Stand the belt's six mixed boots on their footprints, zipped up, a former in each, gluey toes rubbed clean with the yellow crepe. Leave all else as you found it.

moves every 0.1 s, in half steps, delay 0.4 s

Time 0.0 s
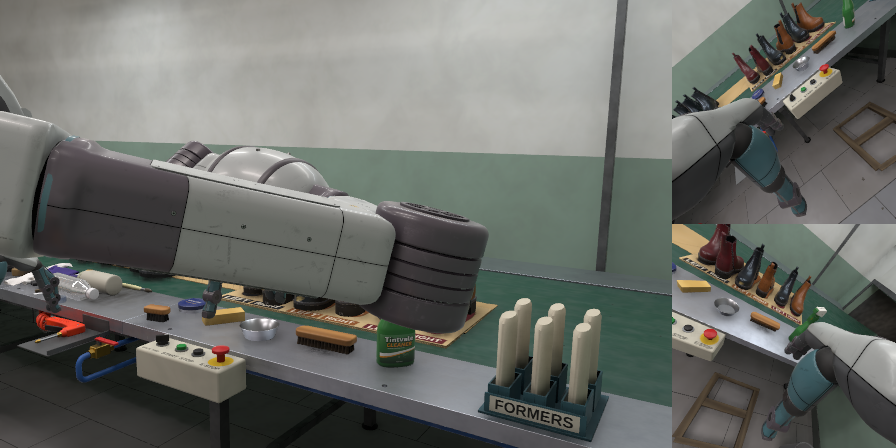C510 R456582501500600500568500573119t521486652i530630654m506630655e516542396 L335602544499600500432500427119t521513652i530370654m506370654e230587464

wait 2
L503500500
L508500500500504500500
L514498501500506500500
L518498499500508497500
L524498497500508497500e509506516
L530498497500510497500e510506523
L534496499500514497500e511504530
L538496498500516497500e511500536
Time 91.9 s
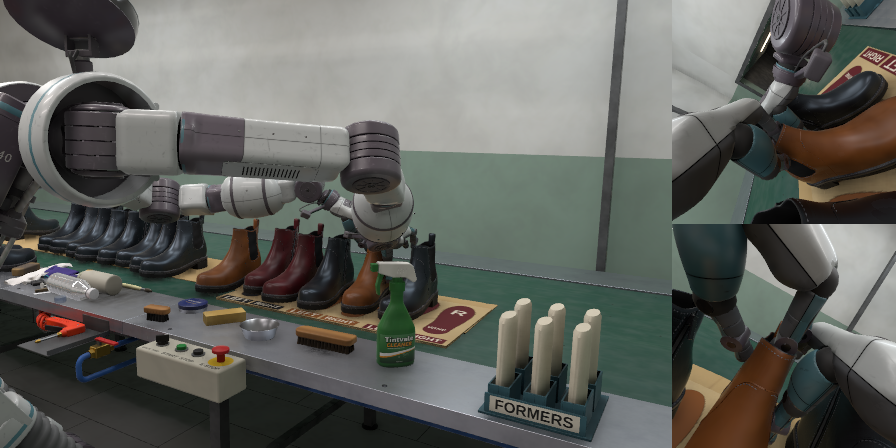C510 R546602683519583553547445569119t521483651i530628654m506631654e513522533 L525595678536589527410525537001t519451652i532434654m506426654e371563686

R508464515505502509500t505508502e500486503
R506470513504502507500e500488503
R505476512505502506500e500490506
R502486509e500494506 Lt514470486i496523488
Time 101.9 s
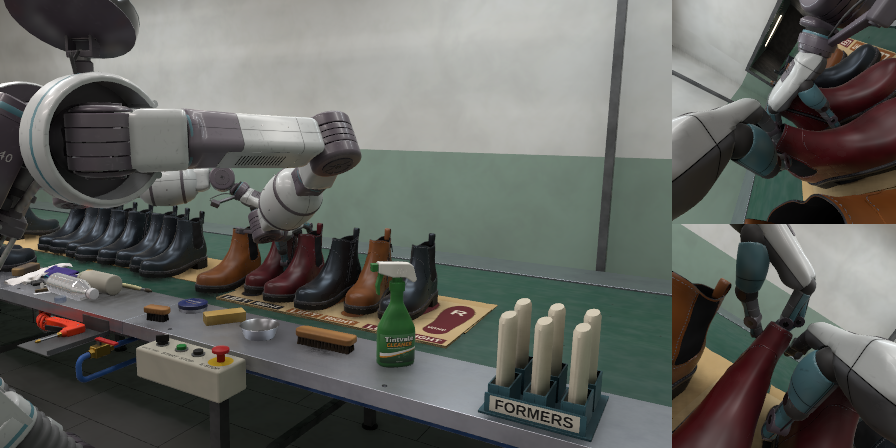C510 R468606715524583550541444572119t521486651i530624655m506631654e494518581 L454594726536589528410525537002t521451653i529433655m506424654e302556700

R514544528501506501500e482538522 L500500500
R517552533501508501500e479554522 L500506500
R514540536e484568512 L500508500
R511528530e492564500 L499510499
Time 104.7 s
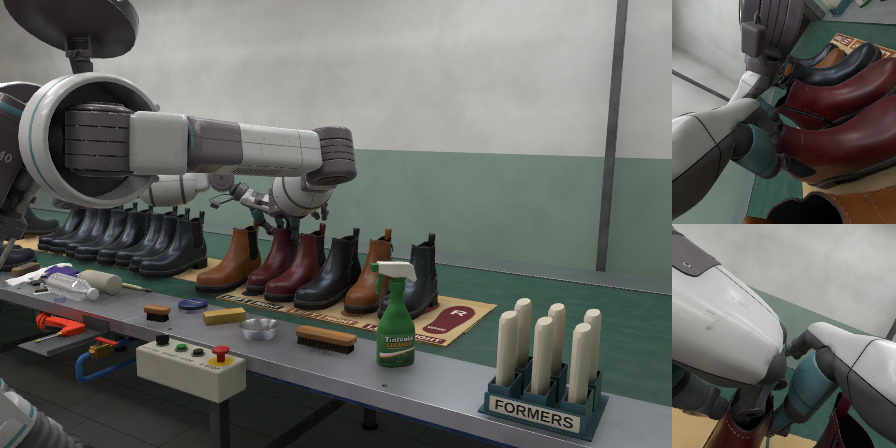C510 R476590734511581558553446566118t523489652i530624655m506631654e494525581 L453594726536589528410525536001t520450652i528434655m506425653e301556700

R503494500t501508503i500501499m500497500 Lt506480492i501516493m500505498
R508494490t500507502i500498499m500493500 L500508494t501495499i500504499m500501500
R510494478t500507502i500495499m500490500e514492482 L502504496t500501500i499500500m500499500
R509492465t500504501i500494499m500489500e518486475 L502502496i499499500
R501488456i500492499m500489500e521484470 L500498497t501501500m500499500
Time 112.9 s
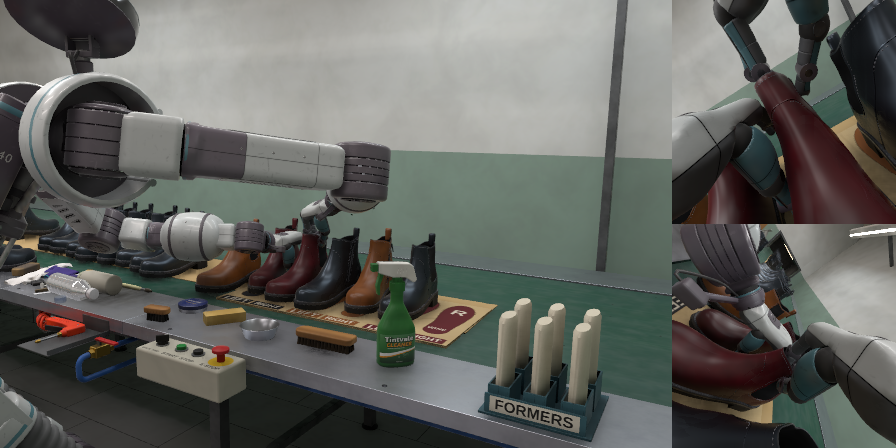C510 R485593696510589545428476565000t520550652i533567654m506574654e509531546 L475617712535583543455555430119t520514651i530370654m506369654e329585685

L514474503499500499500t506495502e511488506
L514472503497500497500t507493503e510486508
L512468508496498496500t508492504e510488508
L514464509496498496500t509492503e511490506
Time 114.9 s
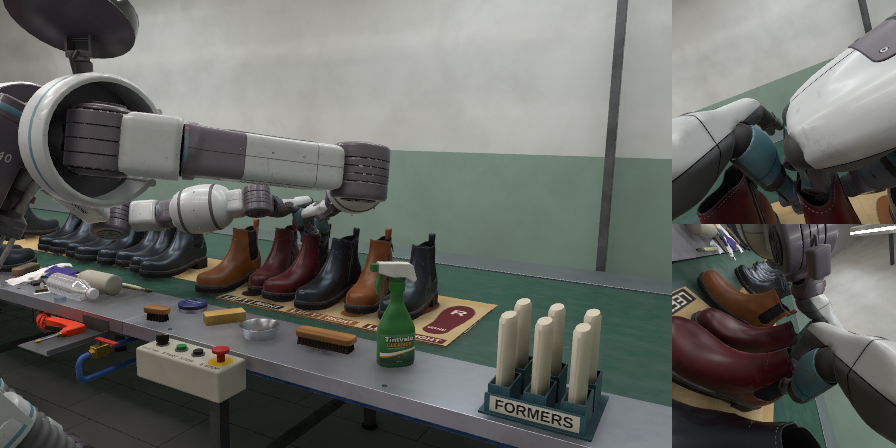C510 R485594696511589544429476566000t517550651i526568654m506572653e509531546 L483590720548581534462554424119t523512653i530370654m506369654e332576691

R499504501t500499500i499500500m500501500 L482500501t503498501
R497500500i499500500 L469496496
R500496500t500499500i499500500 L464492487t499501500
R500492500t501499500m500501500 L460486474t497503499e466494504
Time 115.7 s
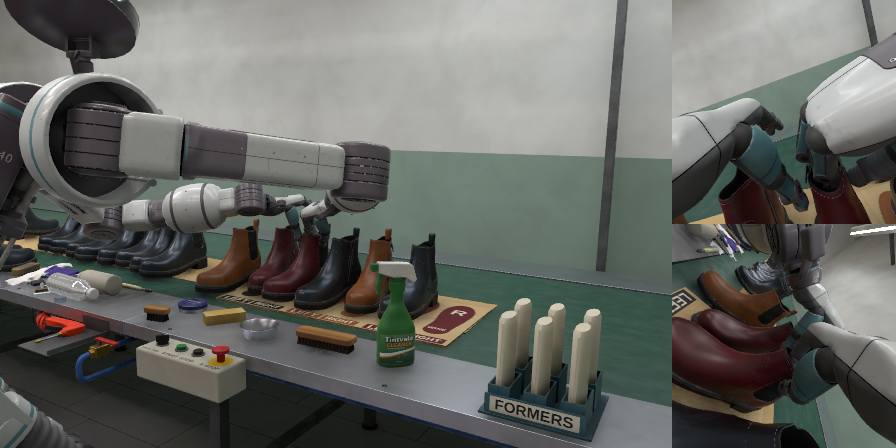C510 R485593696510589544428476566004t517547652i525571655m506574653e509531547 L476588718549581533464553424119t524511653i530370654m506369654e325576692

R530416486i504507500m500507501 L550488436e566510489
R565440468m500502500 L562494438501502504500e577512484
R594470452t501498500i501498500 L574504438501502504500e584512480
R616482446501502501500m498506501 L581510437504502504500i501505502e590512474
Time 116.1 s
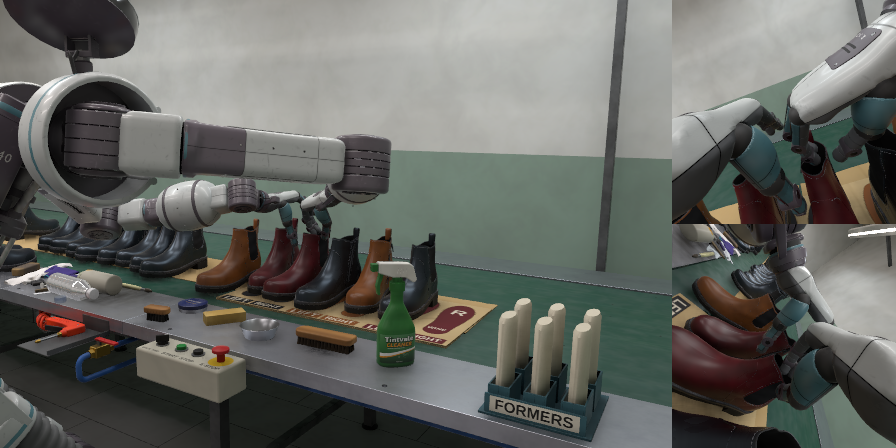C510 R486583696510589544428476566029t520535653i527585654m506586654e510525545 L476583706548581534463554424119t522514652i530370654m506369654e328577691

R617492442m498507501 L581508437506502503500i501505502e589508473
R618502439 L578502443506502503500e589504473
R615498439m500499500e506510459 L576496447504502504500i500499500e589498470
R615500439m501497500e504506466 L576498444e586498467
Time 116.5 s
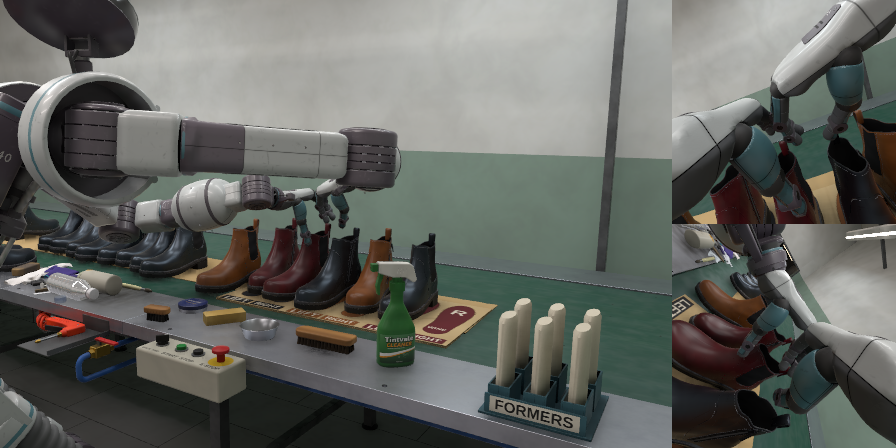C510 R503574687510589544428476565034t521531653i530585654m506586654e512524536 L489582694546582534462553424119t521514652i530369653m506369654e345579687

R616498440m501496500e503504473 L576496444503500503500e584494464
R616502440499502499500e501506480 L576502444503500503500e583494460
R613498443e501504489 L578500446504502502500t502499500e580492460
R600500447e500502494 L576500447t505499501e576492458
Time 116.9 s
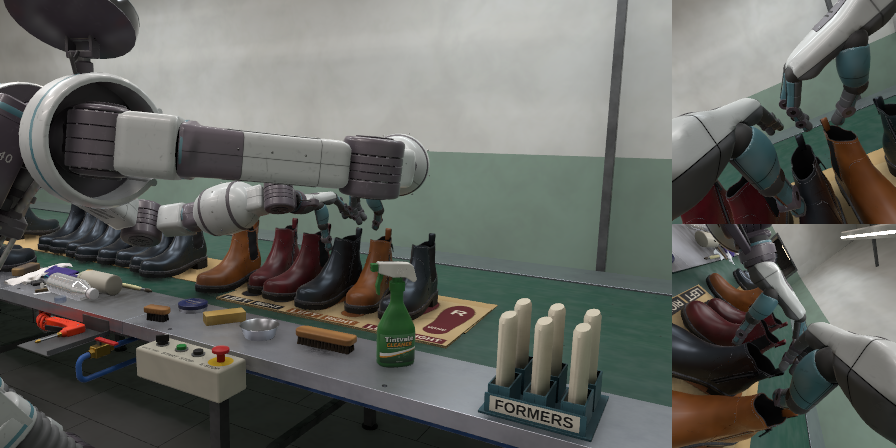C510 R526574674510589544428476565035t521531653i530585654m505588655e513527527 L505582682545582535459554426119t520514651i530372654m506369654e363579680

R588500455e501500501 L573506450503500500500t508499501e573492455
R574500462e500498506 L570506452503500500500t508499501e569490456
R559500470e500498506 L564506458503500500500t509497501
R542502481 L554504467503498500500t509495502
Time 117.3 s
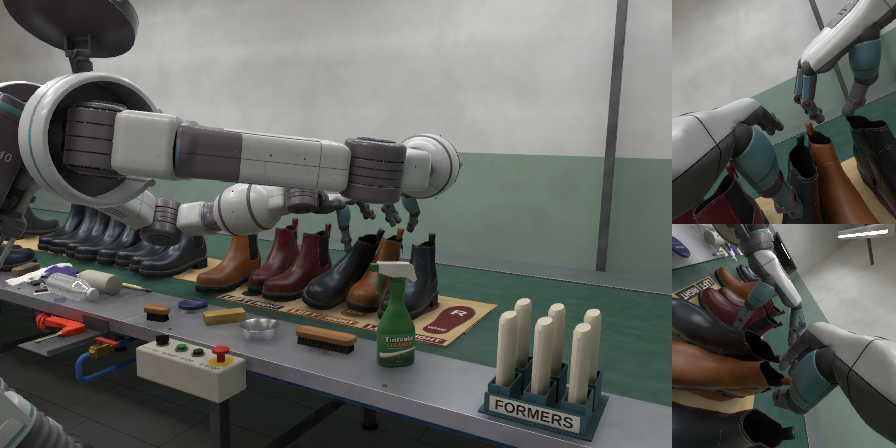C510 R549574662510589544428476565034t521531653i530585654m506585655e513528524 L520581671543583536457554428119t517514651i530372654m506369654e379577672

R527500489 L544502474504498499500t507492502
R512500495 L534500477t499498501
L525498480t496500500
L519498485t495502500
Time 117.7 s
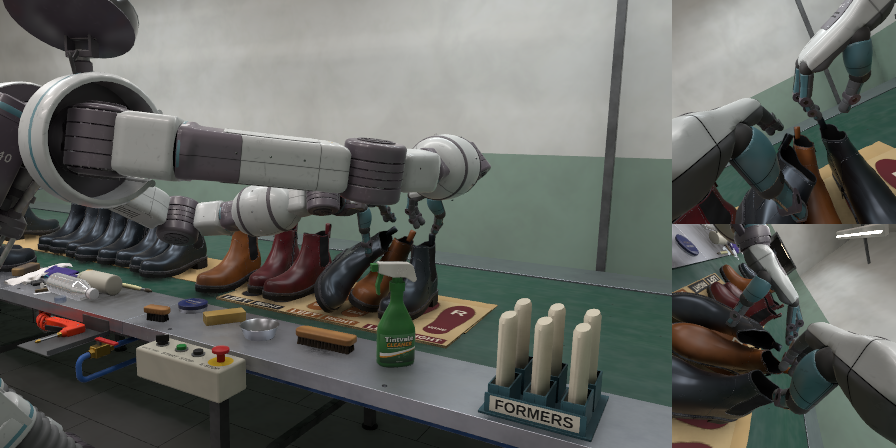C510 R561573655510589544429476566034t521531653i530585654m506585655e513528525 L532582661541583537456553428119t525515651i530372654m506369654e392574664

L516500488500502500500
hold
hold
hold
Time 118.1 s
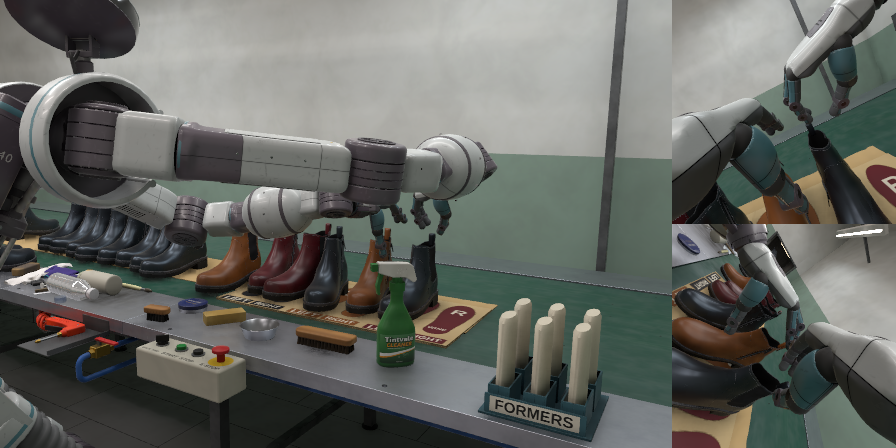C510 R563573654511589544429476566034t521531653i530585654m506585655e513528525 L538581657542583538456555429119t523513652i530372654m506369654e398574658

hold
R501522501t500502501i500498501m500496500 L504516504501498501500e504496499
R503544503t500503501i500497501m500495500 L512534510503498503500e507498493
R503566503499500501500t500504500i500496500m500495500 L516548515503498503500e508504488
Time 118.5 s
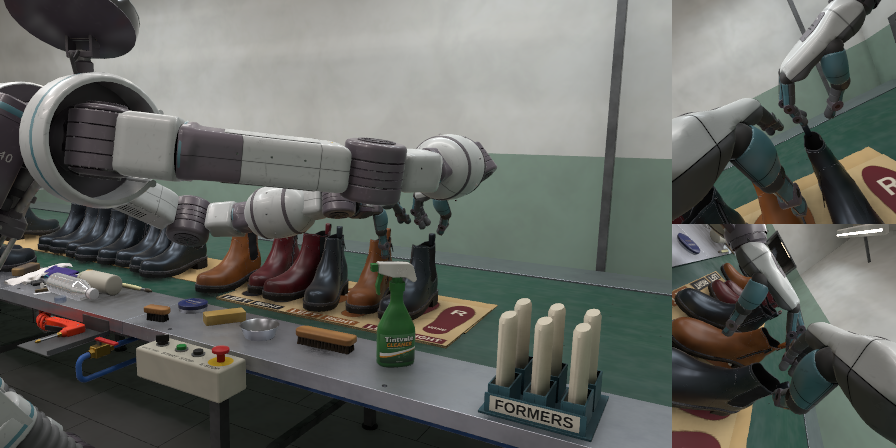C510 R563574654511589544429476566034t521531653i530585654m506585655e513528525 L539582656542583538455555429119t522514652i530372654m506369654e398573658

R503568506t500505500i500493500m500495500 L515548516501498504500e506508486
R501562504t500505500i500493500m500495500 L512546513501496504500e508508485
R500548503501500501500t500504500i500494500m500495500 L512544513503496503500e509504486
R500532500t500505500i500499500m500499500 L512544513e512492495
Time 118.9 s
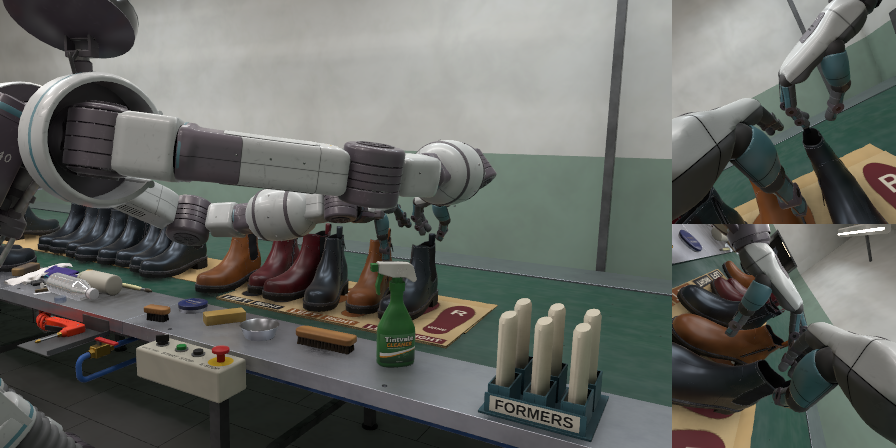C510 R563581654510589544429476566028t521533653i530582655m506581655e513531527 L541587658540583539455555429119t522514652i530372654m506369654e399573657

R503534497t500505500 L513546515503498503500e513480502
R504526502t500505500i500501500 L516548518501498504500e515472505
Rt500505500 L515544516501498504500e518470502
Rt500505500 L508530512e515476502
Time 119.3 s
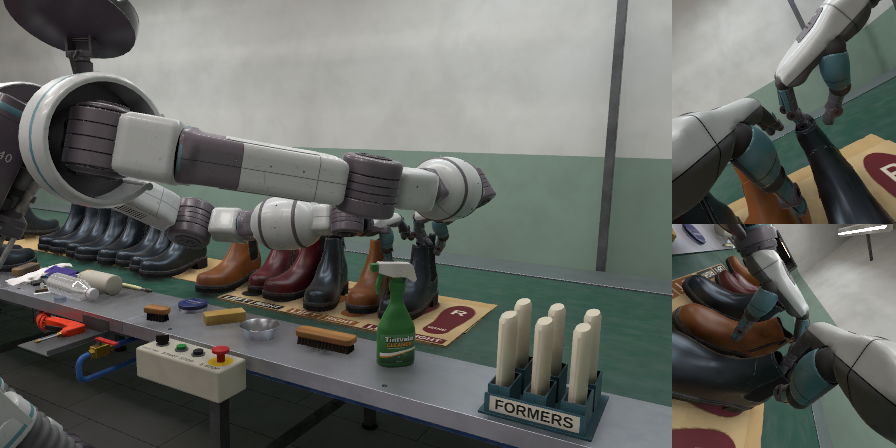C510 R563590655510589545429475565017t521539653i530576655m506577655e512536529 L543596661537583541456555429119t522514652i530372654m506369654e401574654

R500498497t500505500 L504518504501498501500e511484501
Rt500505500 L501510504e506490500
Rt500505500
Rt500505498i500495498m500496498
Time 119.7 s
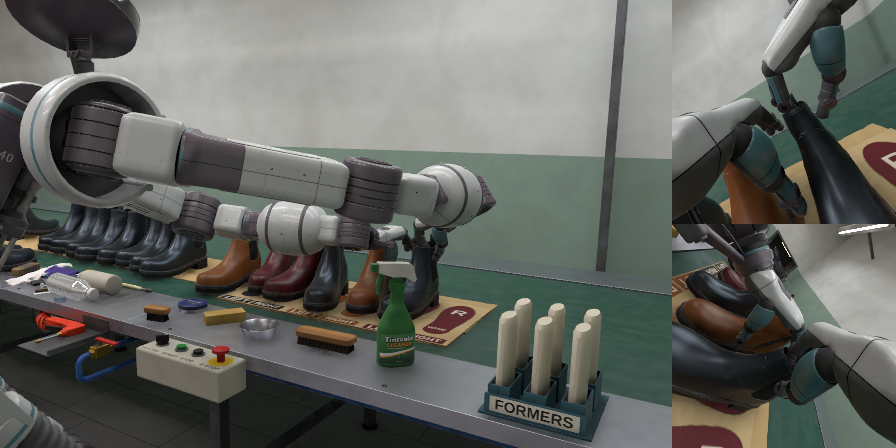C510 R563593655509589544429475566012t521545653i530576655m506579655e511537530 L546605664534584543456555429119t522514652i530372654m506369654e404568654

Rt502516494i500488496m500492497
Rt503522490i500484494m500490496
Rt503524489i500487495m500489495
R499496501t504526488i500486495m501488495
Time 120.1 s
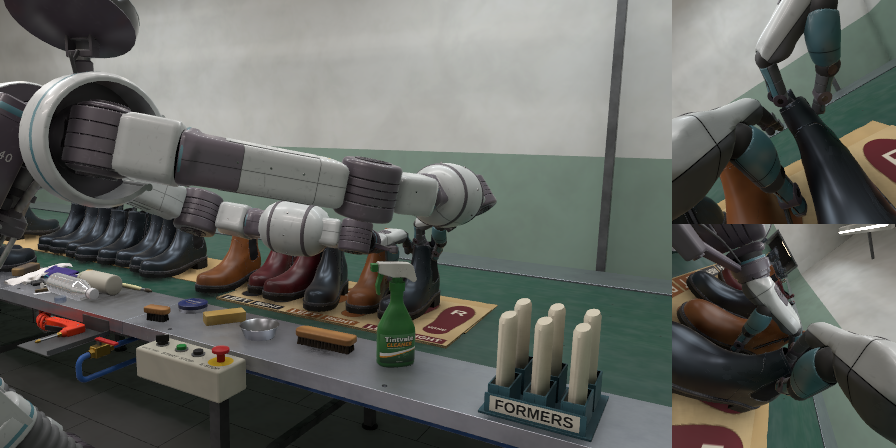C510 R564593655509589544429475566007t521549654i529575655m506578655e511537530 L547607664534583544456555429119t522514652i530372654m506369654e405567654

Rt505529487i499484494m501487495
Ri499485494
hold
hold
L511522509499502499500e510484502
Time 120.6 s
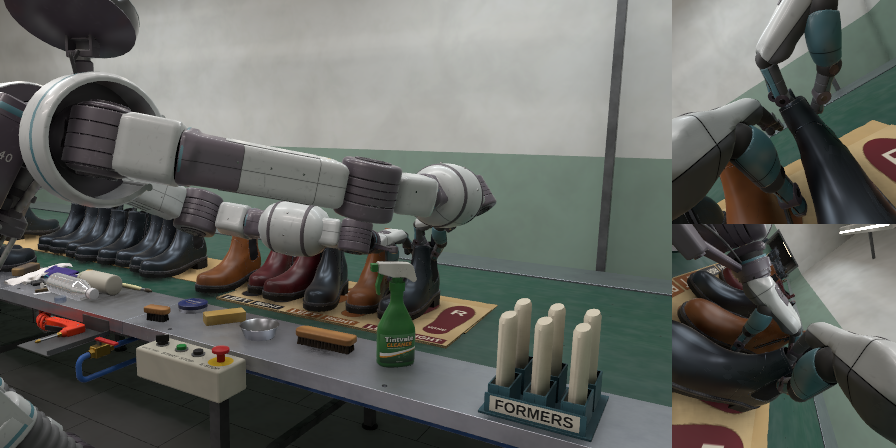C510 R563593655509589544429475566002t521551652i530569653m506577654e511537530 L547607664534584544456555429119t522514652i530372654m506369654e405567654

L523542519499504499500e516482494
R500502500 L530552527500506500500e518492484
R500508500 L530548524
R499510499 L526532520499504499500
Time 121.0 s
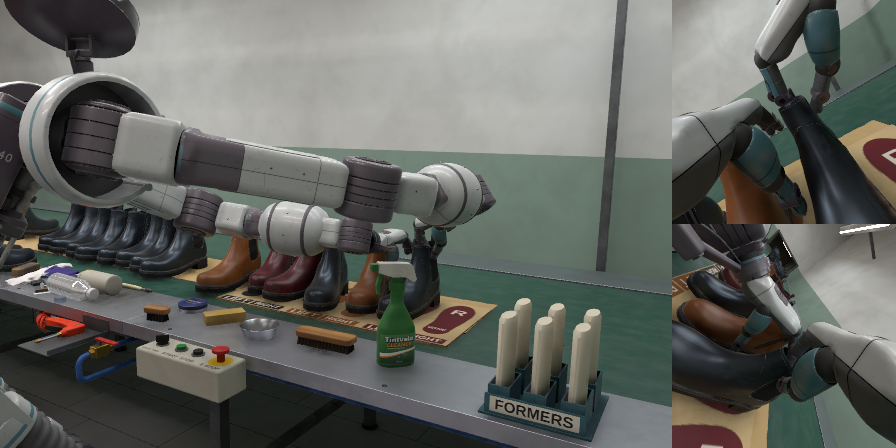C510 R563593655510589544429475566001t521551652i529569653m506576654e511537530 L547607664534584543456555429119t522514652i530372654m506369654e406566655

R499512499 L522514515
R497512500 L518496511
L518486508
L517480506t504499500
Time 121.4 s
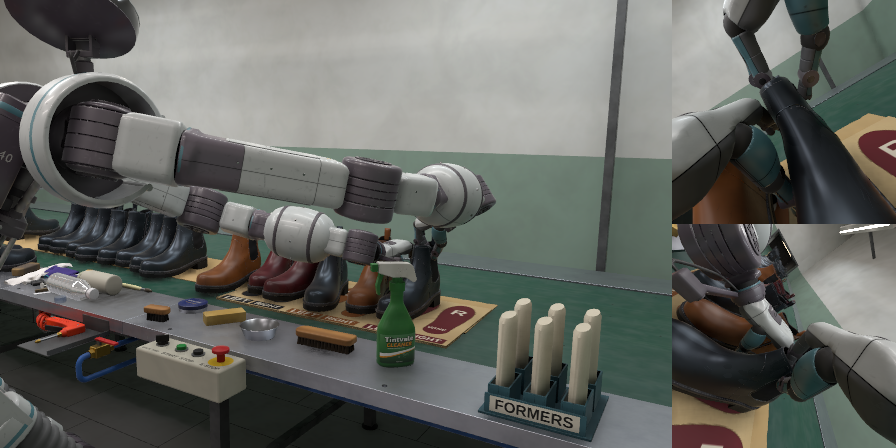C510 R563593655510589544429475566001t521551652i529569653m506576654e511538530 L553617669535584542453554430119t520514652i530372654m506369654e409565650

L514476503499498499500t505497501
L513472502t506495502
Rt508529487i500484493 L514470501497498497500t507495502
L514466503
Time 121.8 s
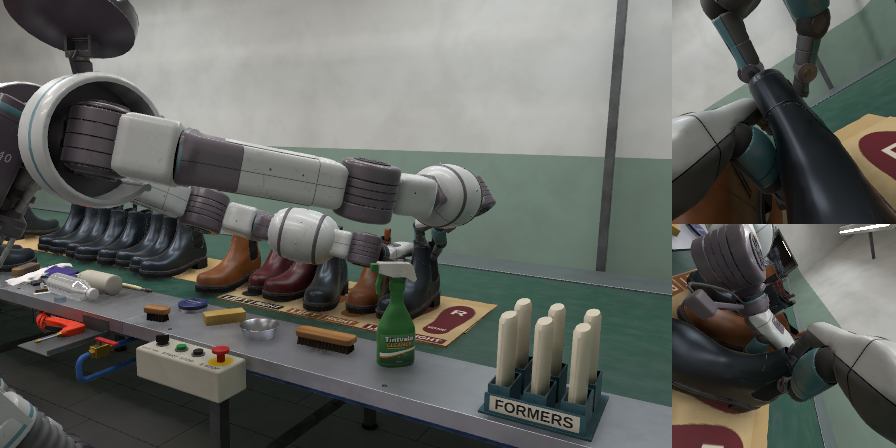C510 R563594655510589544429475566001t519551652i529569653m506576654e511538530 L556617671536584541453555431119t518517650i530372654m506369654e411564649

L514462506496496496500t509494502e507478502
L514460509496496493500t509494502e507476505
L514456509495498491500e506468513
L511454509493498493500e505462517
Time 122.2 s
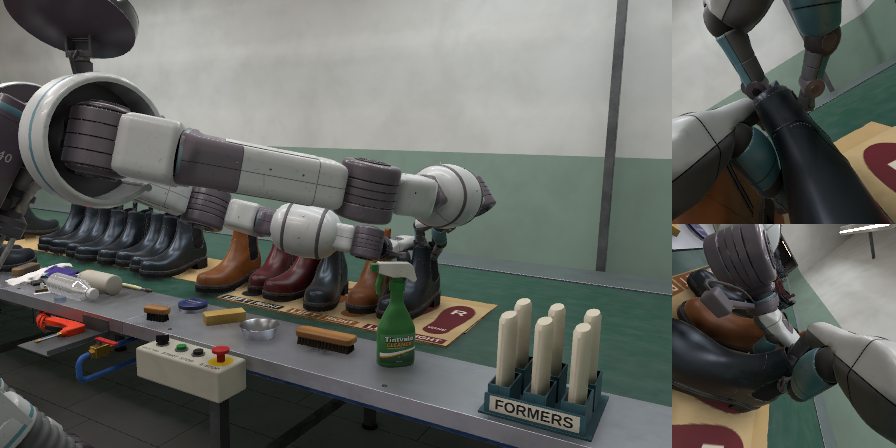C510 R563594655510589544429475566001t520551652i530569653m506576654e511538530 L558612672537584540453555431119t518516650i530372654m506369654e412562649

L509454513492498491500t508494502e505466517
L511456512492496491500t508494502
L511460512493498490500t508494502
L509460510493498490500t507493501
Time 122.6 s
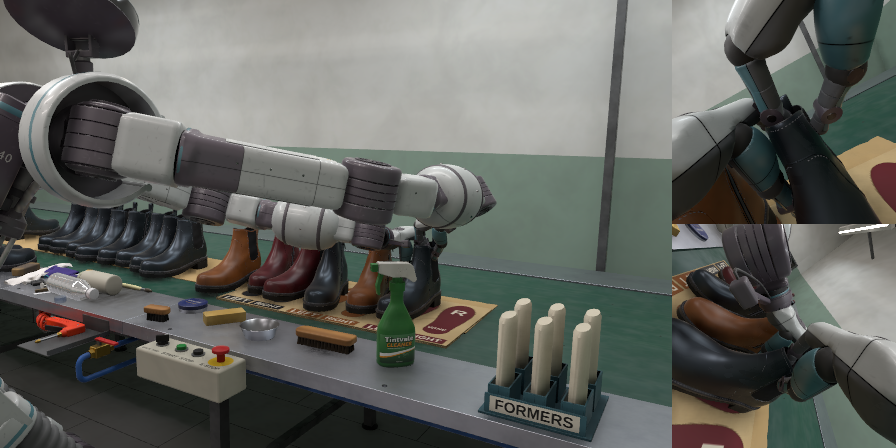C510 R564594655510589545429475566001t520551652i530569653m506576654e511538530 L560604674541583538455555429119t520515651i530372654m506369654e412556653

L507464510493498493500t507495501
Rt509529487 L508468509495498494500e504480507
L508476506495498494500t508497501e505476506
L506484503t506498500
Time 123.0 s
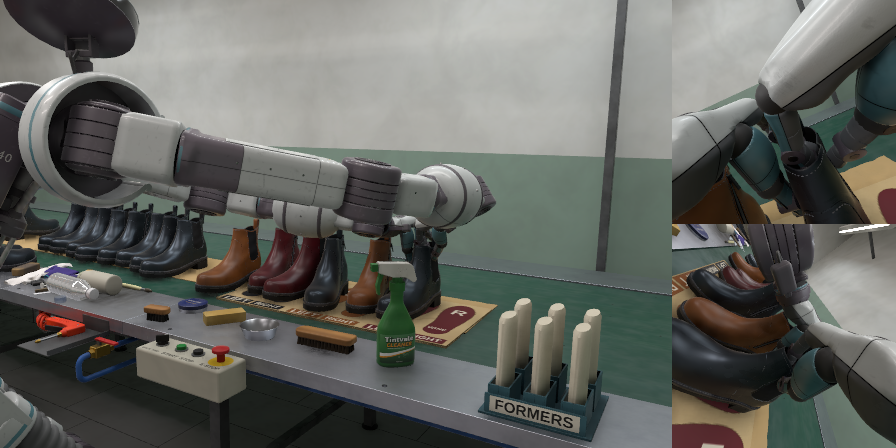C510 R564594655510589544429475566001t520551652i530569653m506576654e511538530 L561596677546582535459554427119t521514651i530372654m506369654e411553656

hold
Lt506497501
Lt508497501
Lt506497501
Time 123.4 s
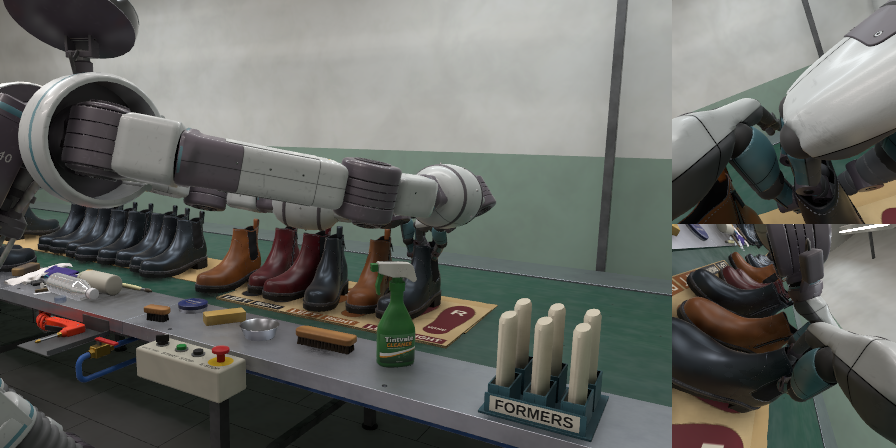C510 R564594655510589544429475566001t520551652i530569653m506575654e511538530 L562591678548581532461553425119t522512651i530372654m506369654e411550658

Rt507521492i499488495m500493497 L500496500499498499500
R494506500t502506498i500497499m500498499 L486498499t505496501
R494504500t500499500i500501500m500501500 L470496497
R496500501 L453486481t502497501
R497496500t501499500m500501500 L435474464t497501500e455498552
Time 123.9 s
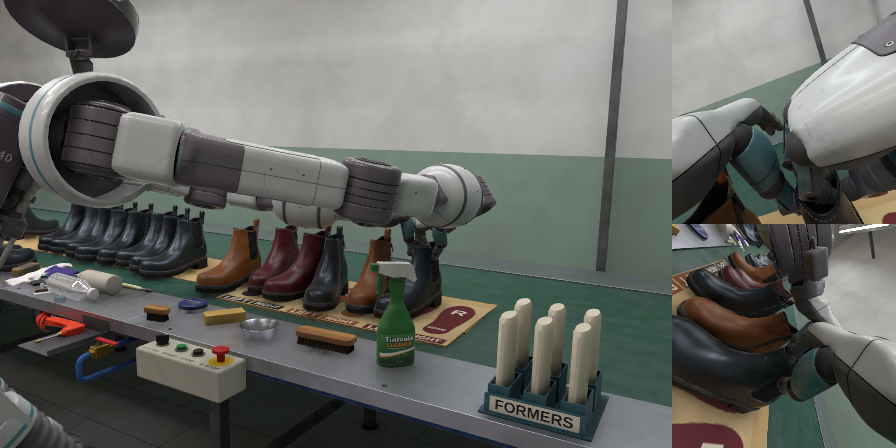C510 R564594655510589544429475566001t520551652i530569653m506575654e511538530 L562591678549581532461553425119t523513651i530372654m506369654e411550658

R497492500i500501500 L413462461t495503500
R500484500t501498500i500503500m500503500 L392452474500500503500t495503500
R499464501t501490500i500509500m500506500 L379450504501500504500e408490581
R496440504t502483500i500515501m500509500 L372448532501498504500t498501500e400478583
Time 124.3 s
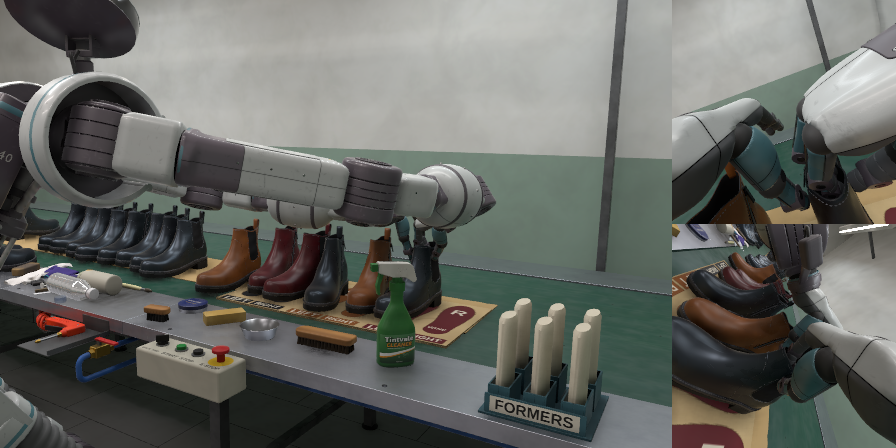C510 R563594655510589544429475566004t519549652i530571653m506576655e511538530 L555589676549581532462553425119t527510652i530372654m506369654e404551666

R481420509t501485501i500514501m500509500e509458483 L370448548e392474580
R459418521i500507501m500505500e508458482 L373452548500500506500e388476573
R425444539i500500501m500501500e505472482 L373460548e385478564
R394480553i500498500m500499500e503490489 L373474548501500504500e383484555
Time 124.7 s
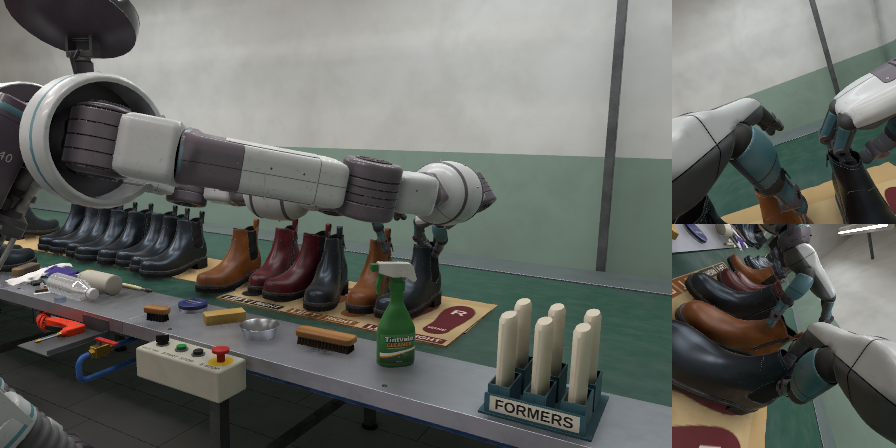C510 R563588655510589544429475566015t520543653i530577653m506581655e512535529 L533579674549581533462554425119t522513652i530372654m506369654e386549682

R380500561m500498500e500498497 L372492549501498504500e379490548
R380500564e500496506 L373506551501498504500e375492541
R378500562e498494515 L372514549501500504500e370494532
R378502559501498501500e497494524 L372520546501500504500e366494525
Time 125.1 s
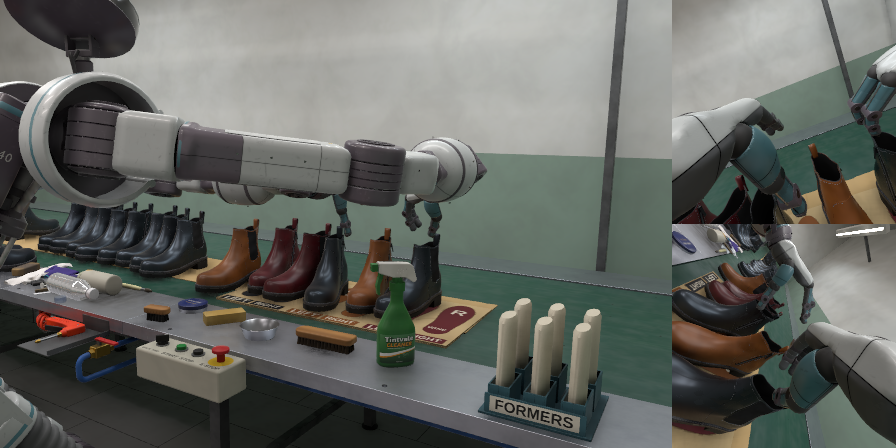C510 R552575661510589544429476566036t521531653i530586655m506587655e513528526 L507570684547581534461554425119t521514652i530372654m506369654e363545696

R380498561e496490531 L372522546501500504500e365494518
R380500561e495488539 L372530546e362494509
R380498561e492486545 L373532548501500504500e361490502
R380498561e491482552 L375532549e362486494
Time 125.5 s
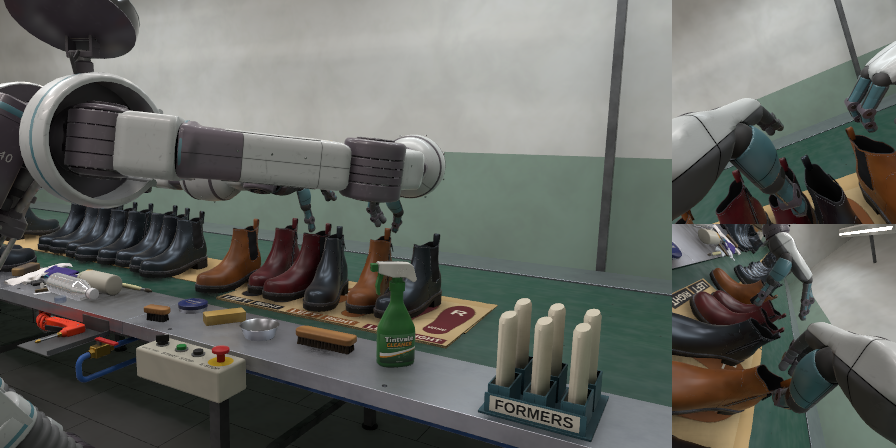C510 R527575674510590543429476566034t521530653i530585654m506585655e513527528 L482571694546582535460554426119t521514652i530372654m506369654e337543704

R380500561e487480557 L373532548500498503500e360482486
R378500559503498500500e484476563 L373528548500498503500e364478478
R380498561e481472568 L375526547501500504500e365472471
R380498561e477468575 L379522545501500504500e371468466
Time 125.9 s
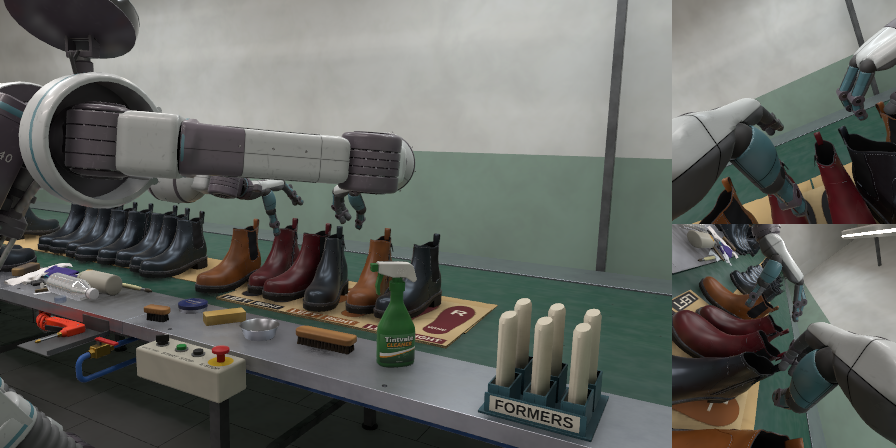C510 R503575687510590543429476566034t521530653i530585654m506585655e512523538 L456576705544582537459555427119t521514652i530372654m506369654e308542705

R380498561500498500500e472466579 L388516543e384466462
R378498559e466462582 L402508538e400466461
R381500560e461460585 L421504529500500503500e421470467
R383498558e454458586 L439500523e443476473
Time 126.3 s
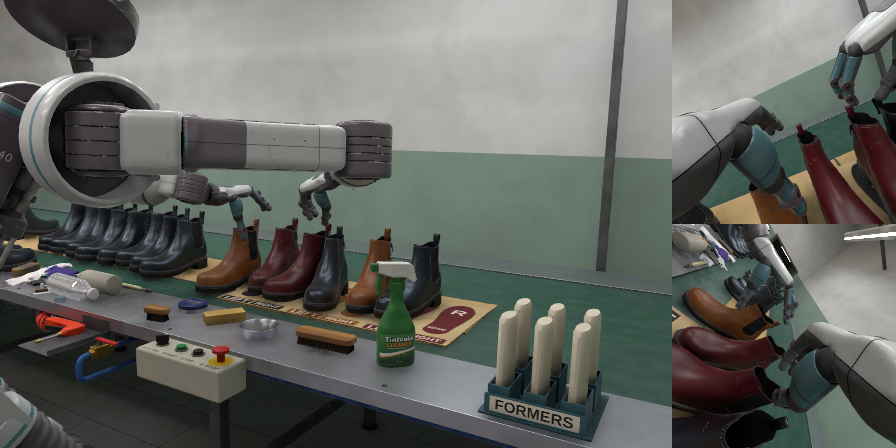C510 R478575700510589544428475565034t521530653i530585654m506585655e508517552 L430582715542583538458554428119t521514652i530372654m506369654e280536700

R393500554e452460581 L458500516e460482480
R406498548501498501500e454464569 L473500511
R425500539 L486502505
R442500528
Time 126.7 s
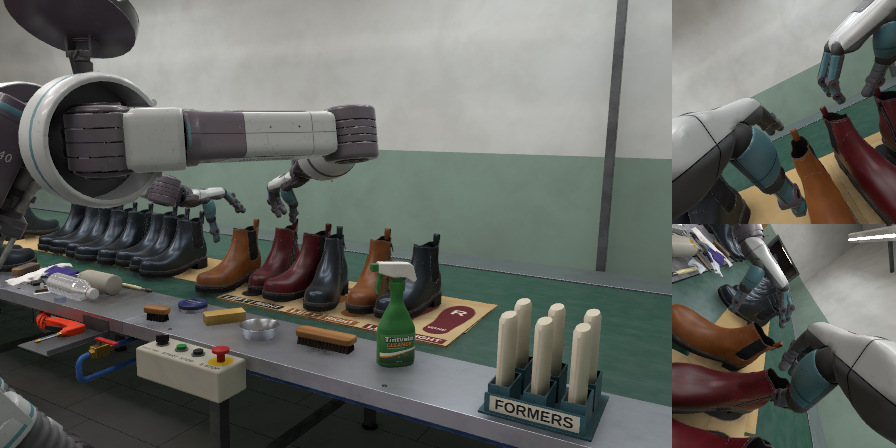C510 R453575713509589544428476565034t521530653i530585654m506585655e501509570 L411584722541583538457554428119t521514652i530372654m506369654e263530693

R461500519
R474498513
hold
R496500501
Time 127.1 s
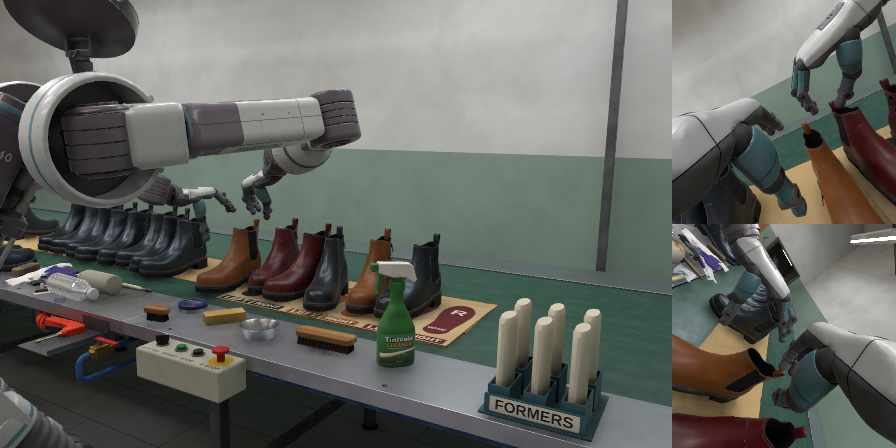C510 R434575723509589544428475565034t521530653i530585654m506585655e492503583 L406584724541583538457554428119t521514652i530372654m506369654e259529691

hold
R500500500
hold
hold
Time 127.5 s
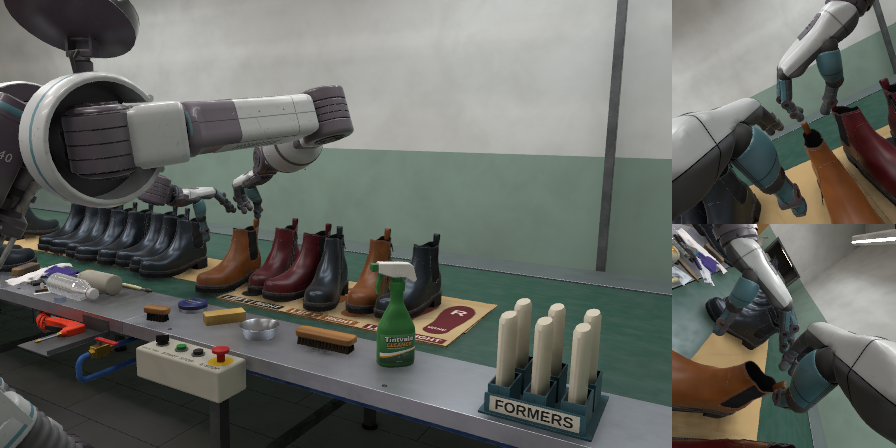C510 R430575725509589544428475565034t521530653i530585654m506585655e490502585 L406584724540583538457554428119t521514652i530372654m506369654e259529691

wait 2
R500522497t500503500i500499500m500498500e499500501 L505520506501498501500
R500546494t500506500i500496500m500495500 L512540513503498503500
R499564493m500495500 L516554518504498504500
R499568493t500505500i500496500m500495500 L515554519504496504500
R498560491t500505500i500496500m500495500 L515554516504496504500
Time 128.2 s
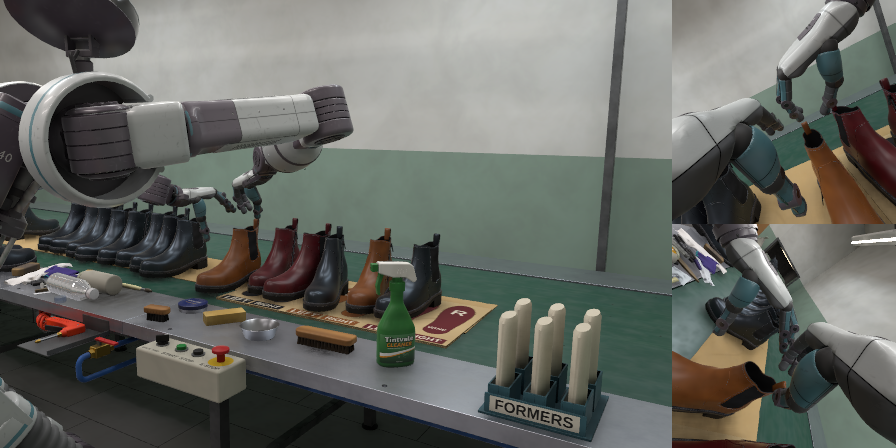C510 R430576725509589544428475564033t521531653i530585654m506585655e490502585 L406585725540583539457554428119t521514652i530372654m506369654e260529692

R498550491500500497500t500505500i500496500m500495500e503538500 L513550518
R500534494t500505500i500496500m500495500 L513550515503498503500e529520511
R502526496t500505500i500496500m500499500 L512548516504496504500
R501510499t500505500i500496500m500500499 L512538513
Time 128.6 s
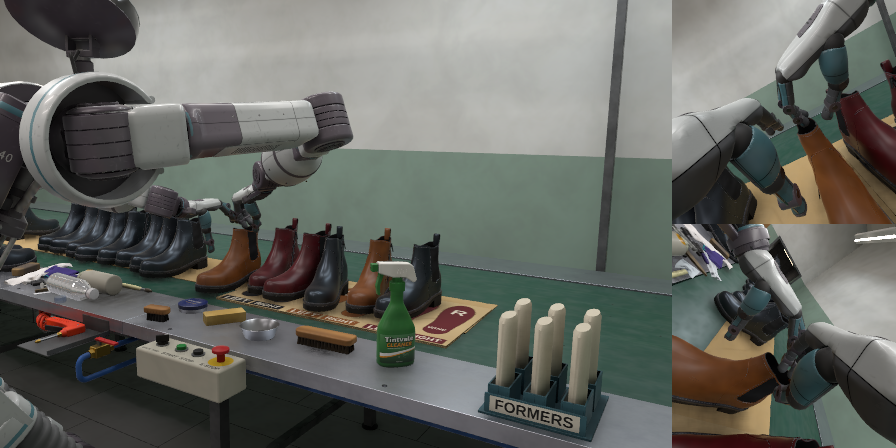C510 R430589723509589544428475565021t521538653i530580654m506579655e490508586 L409596729537583542457555428119t521514652i530372654m506369654e266535694

Rt500505500i500496500 L508530509
R500500500t500505499i500496500 L504514504501498501500
Rt500505500i500496500
Rt500504500i500495500
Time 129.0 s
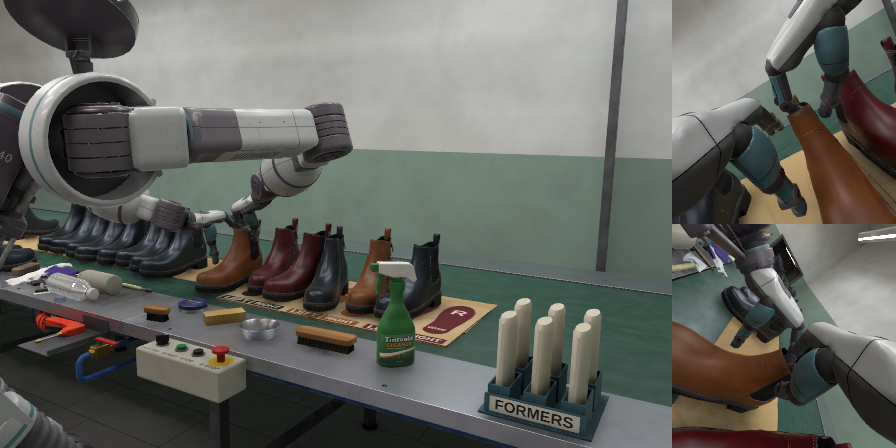C510 R429594722510589544428476565012t521544654i530575654m506578655e490512586 L412606732534583544457555428119t521514652i530372654m506369654e272539696

Rt500499500i500499500
Rt501510496i500493497m500496498 L503504503
Rt503523490i499485493m500492497 L511522512500502500500
Rt504532485i499479491m500489496 L523542522500506500500
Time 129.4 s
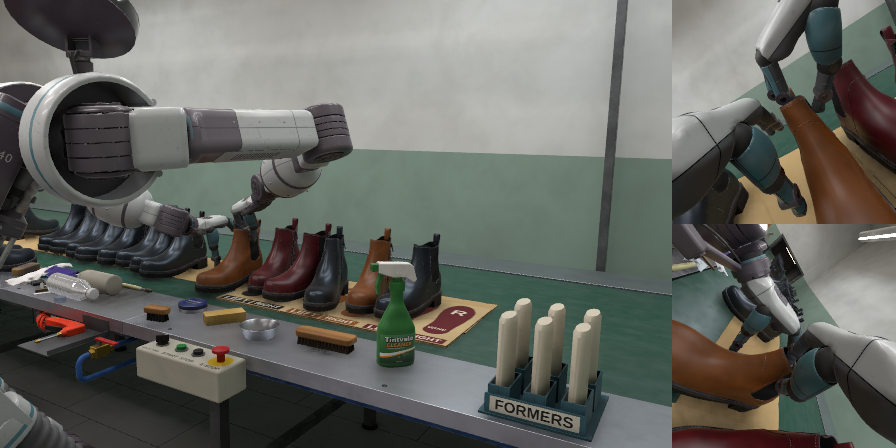C510 R429594722510589544428476565006t521548654i530571655m506578655e490512586 L412607732533583545458555428119t521514652i530372654m506369654e273541696

R500504500t504530486e503514497 L530552527500506500500
R500508500e506526492 L531550528500504500500
R500512500e505530493 L527536524
R500514500e503530494 L523516519500502500500
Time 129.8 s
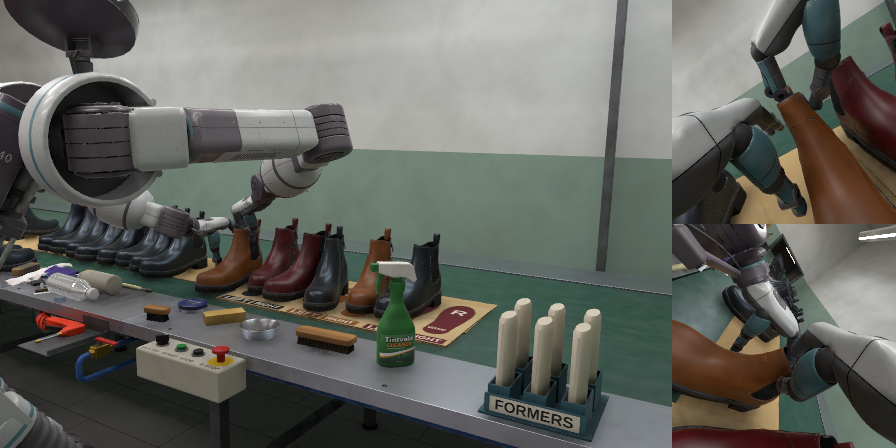C510 R429595722510589544428476565001t521551652i530570654m506576654e490512586 L415612734534583544456555429119t521514652i530372654m506369654e276543697

R500514500t505528487 L519500512500502497500
L517490509
L515482508t503499500
L515476508499498499500t504497501
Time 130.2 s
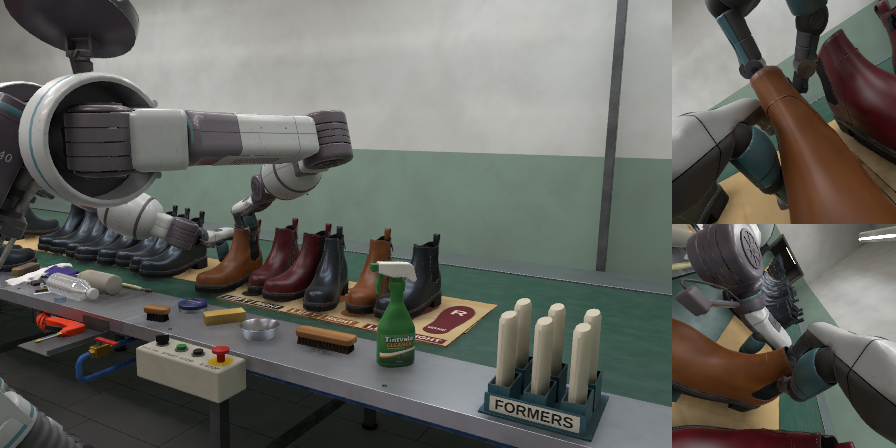C510 R430595722510589544427476564001t520552652i530570654m506576654e491517585 L421619739535583543454555430119t520514652i530372654m506369654e282547698

L515474505t505495502e510488508
L514472503499498499500t506494502
L514466506497498497500t507494503
L514462509496496496500t509493503
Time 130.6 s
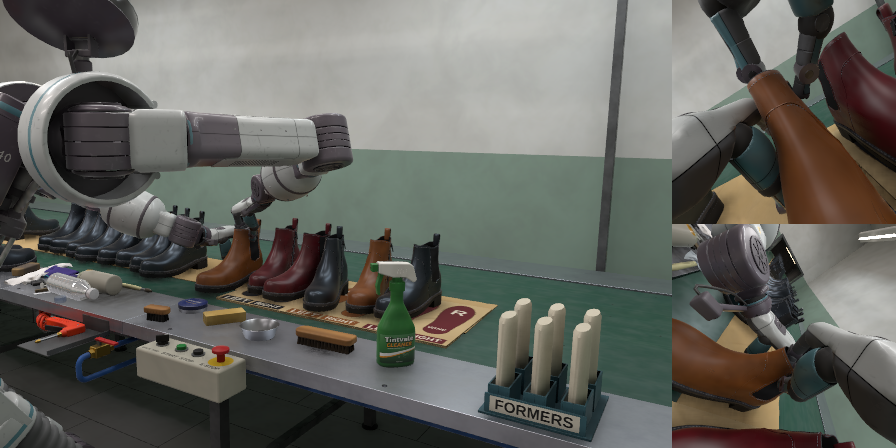C510 R430595722510589544428476565001t520552652i530570654m506576654e491518585 L423616741536583543454556431119t518517650i530372654m506369654e282546698

L514458512495496494500t509493503
L513460515496498493500t508492503
L513456515495498491500t507492502
Rt507527488i499479491m501489496 L512456516493498490500t507491503e498480504
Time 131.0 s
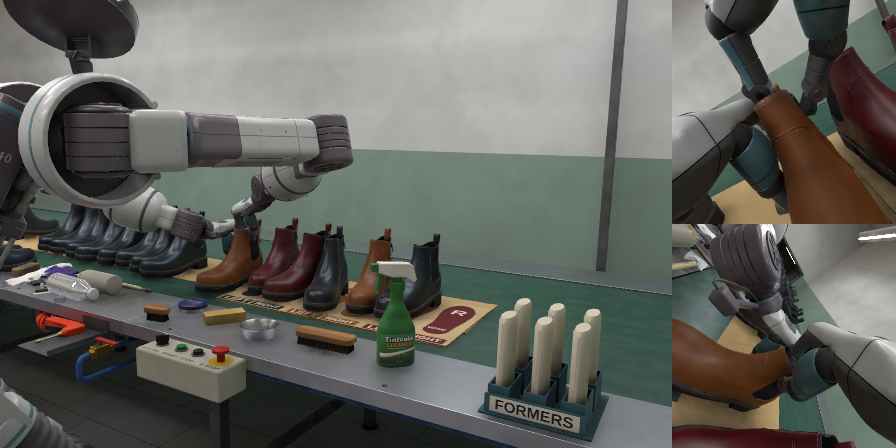C510 R430595722510589544428476565001t520552652i530570654m506576654e491518585 L425610742537583541455555430119t519517650i530372654m506369654e283544699

L512458516493498490500
L511460515493498490500t506492502
L509462513493498490500
L509462513495498491500t506492502
